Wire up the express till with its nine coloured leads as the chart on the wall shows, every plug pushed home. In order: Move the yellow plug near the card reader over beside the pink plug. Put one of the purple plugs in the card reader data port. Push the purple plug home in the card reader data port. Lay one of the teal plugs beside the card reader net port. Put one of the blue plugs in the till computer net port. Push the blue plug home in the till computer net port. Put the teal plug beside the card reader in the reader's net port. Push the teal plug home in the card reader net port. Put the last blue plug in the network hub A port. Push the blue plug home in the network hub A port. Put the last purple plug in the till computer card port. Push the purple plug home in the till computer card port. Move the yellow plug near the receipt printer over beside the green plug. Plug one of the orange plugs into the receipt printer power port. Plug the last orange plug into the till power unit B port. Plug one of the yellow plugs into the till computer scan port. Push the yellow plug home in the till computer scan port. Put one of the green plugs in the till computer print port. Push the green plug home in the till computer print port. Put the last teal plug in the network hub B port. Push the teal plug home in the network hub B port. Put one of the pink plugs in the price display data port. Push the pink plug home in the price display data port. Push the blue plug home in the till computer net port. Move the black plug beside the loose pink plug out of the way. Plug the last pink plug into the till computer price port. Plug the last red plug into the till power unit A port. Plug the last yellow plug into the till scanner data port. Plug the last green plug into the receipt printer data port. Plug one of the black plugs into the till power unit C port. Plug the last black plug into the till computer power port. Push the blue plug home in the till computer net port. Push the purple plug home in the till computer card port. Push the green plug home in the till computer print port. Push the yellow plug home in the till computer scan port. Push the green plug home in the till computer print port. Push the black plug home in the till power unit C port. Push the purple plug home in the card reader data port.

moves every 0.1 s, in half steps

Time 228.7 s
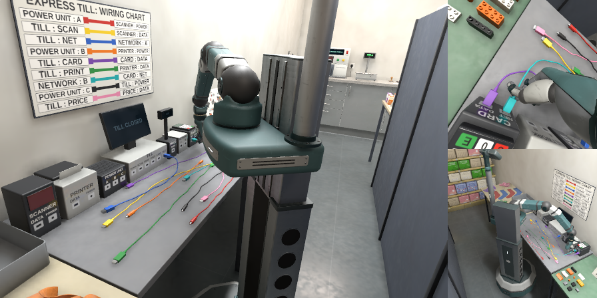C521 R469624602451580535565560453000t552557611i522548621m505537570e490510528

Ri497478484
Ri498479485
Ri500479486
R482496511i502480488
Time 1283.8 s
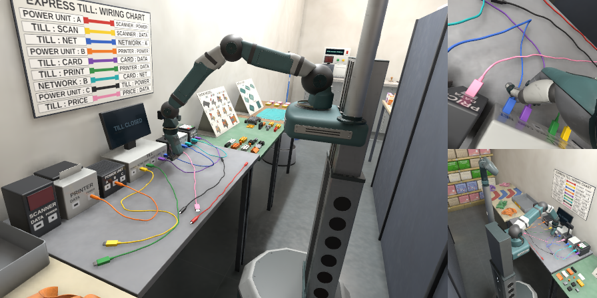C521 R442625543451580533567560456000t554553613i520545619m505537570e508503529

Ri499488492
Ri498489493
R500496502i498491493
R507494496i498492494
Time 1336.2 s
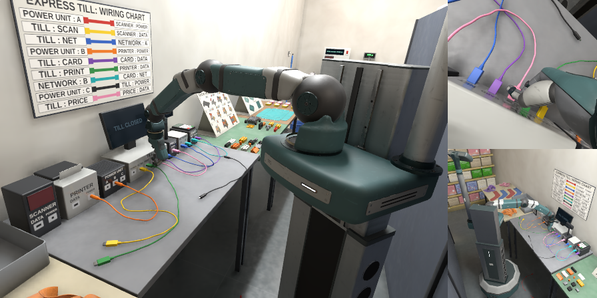C521 R430624525449578535565562457000t549551614i521549624m505537570e492523463

R493500506
hold
hold
R494502508
hold
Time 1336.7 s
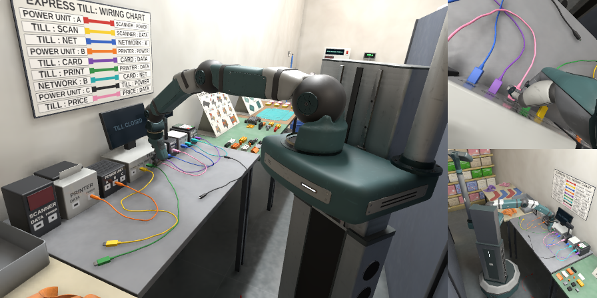C521 R429624525449578535565562456000t549551614i521549624m505537570e492523463

hold
R493500506
R491502506
hold
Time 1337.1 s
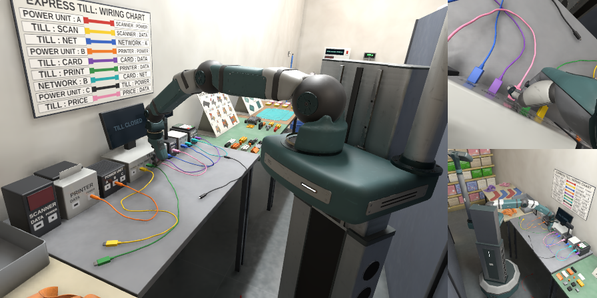C521 R429624525449578535565562456000t549551614i521548624m505537570e492523463

hold
hold
R491502506
hold
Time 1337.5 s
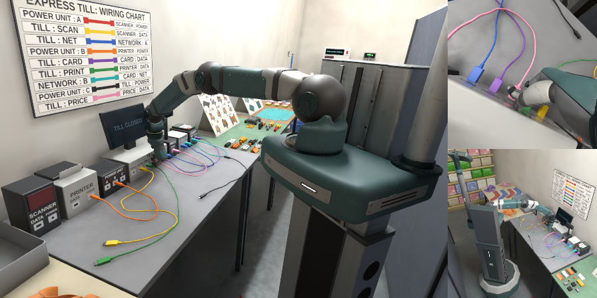C521 R429624525449578535565562456000t549552613i521548624m505537570e492524463

hold
R494500508
hold
hold
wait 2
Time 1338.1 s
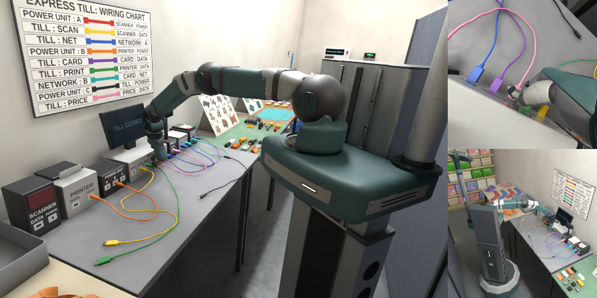C521 R429624525449578535565562456000t549553613i521548624m505537570e492524463

R492500508
hold
R492500508
hold
hold
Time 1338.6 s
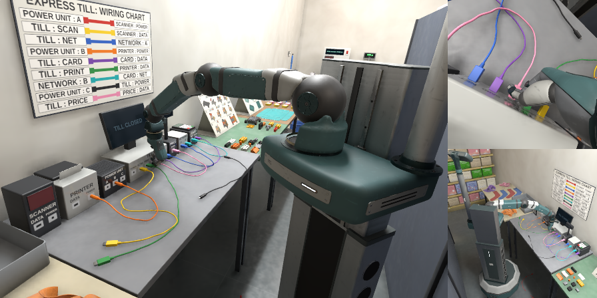C521 R429624525449578535565562456000t549553613i521548624m505537570e492525463

R495500505t495500501i500503500
R499498502
R500498500
R500500500t495500502
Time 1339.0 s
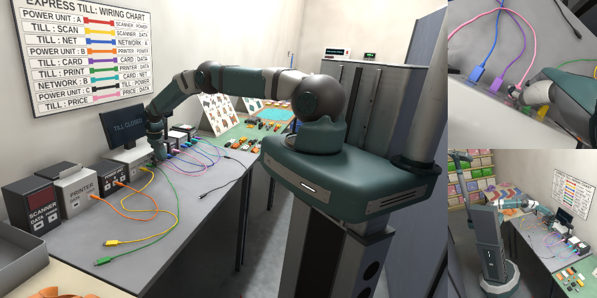C521 R428624525448578535565562457000t549554612i520550623m505537570e492523463

hold
Ri501500500
Rt502500500
hold
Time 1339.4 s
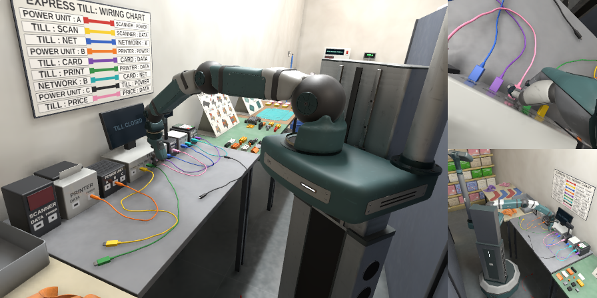C521 R429624525448578535565562457000t550554613i521550623m505537570e492524463

hold
Rt500501499
Rt501501499
hold
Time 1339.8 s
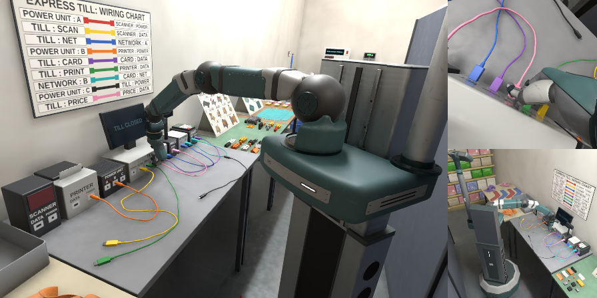C521 R428624525448578535565562457000t553554612i521551623m505537570e492524463

Rt501501499i500501500
Rt502501499
hold
Rt502500499i501501500
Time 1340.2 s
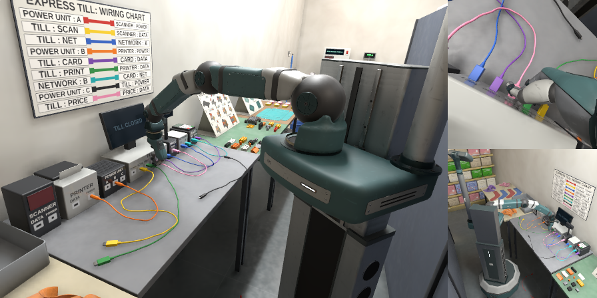C521 R428624525448578535565562457000t555555611i521551623m505537570e492524463

Rt502500499
Rt502500499
hold
Rt506501497
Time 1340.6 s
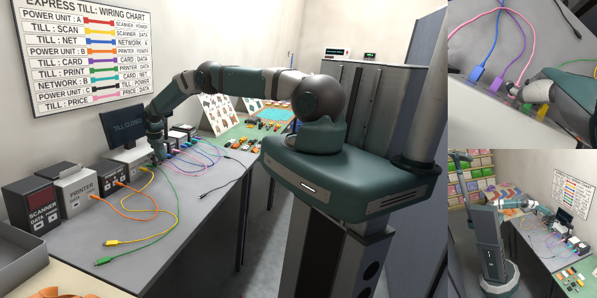C521 R428624525448578535565562457000t557555610i522552623m505537570e492524463

R503500497
R508500492
R514500490
R520500491i501501500
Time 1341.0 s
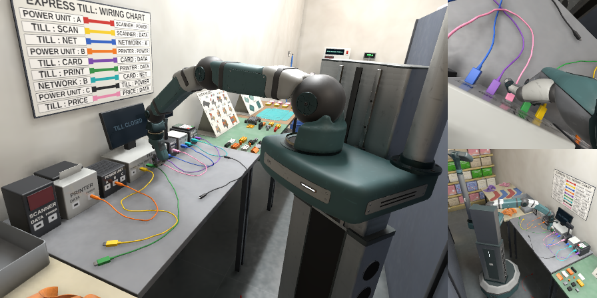C521 R431624524448578535565562457000t562556607i522552623m505537570e492520463

R524504490
R522504490498500499500
R520506491497500497500
R519506495497500497500
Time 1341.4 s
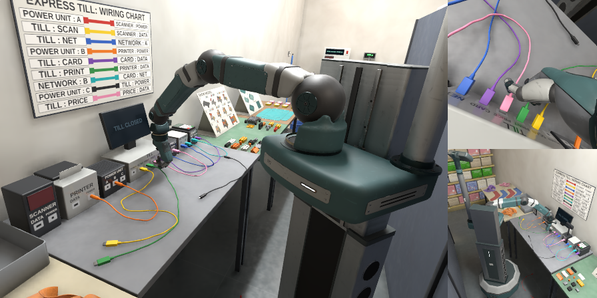C521 R435625522449579534566561456000t562556607i523553623m505537570e493516464

R518506500
R514502505
R509500504
hold
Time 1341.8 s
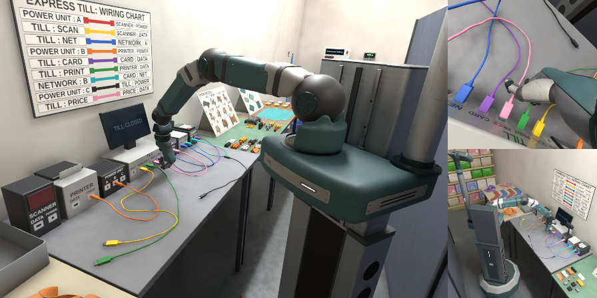C521 R438626522450580534566561456000t562556607i523553623m505537570e494515464

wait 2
Rt491497506i497492496
hold
Rt493498505
Ri500498499
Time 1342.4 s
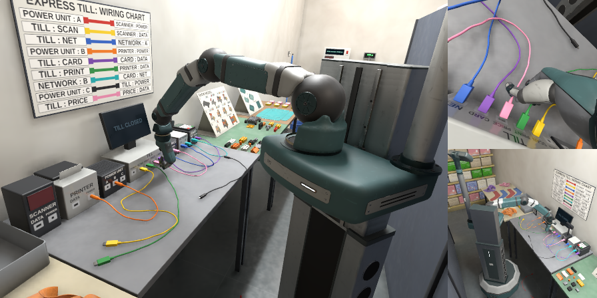C521 R438626522450580534566561456000t554553613i520546620m505537570e494515464

hold
hold
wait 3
R495500505
R490500511
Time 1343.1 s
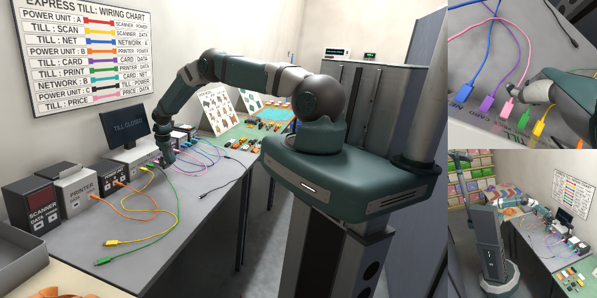C521 R438626523450580534566561456000t554553613i520545620m505537570e494515464

R490500509
R493500504
R492498502
R492498502i500498499
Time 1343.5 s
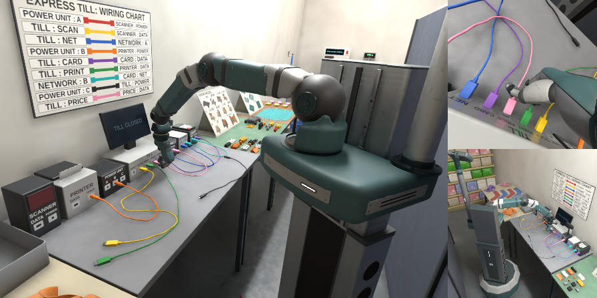C521 R436626524450580534566560456000t554553613i521547620m505537570e494518465

R490498502i500496498
R490498502i499493497
Ri499490496
R493500504i499487494
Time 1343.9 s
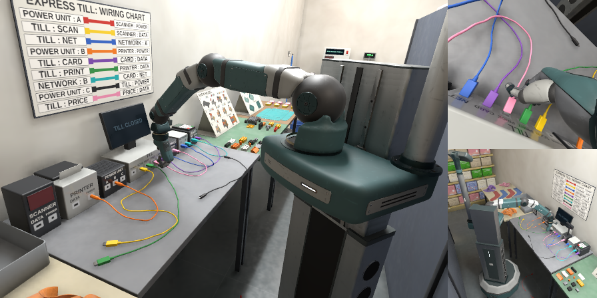C521 R436626524450580533566560455000t554553613i521548621m505537570e494518464

Ri499484492
Ri499483490
Ri500489492
Ri500502499
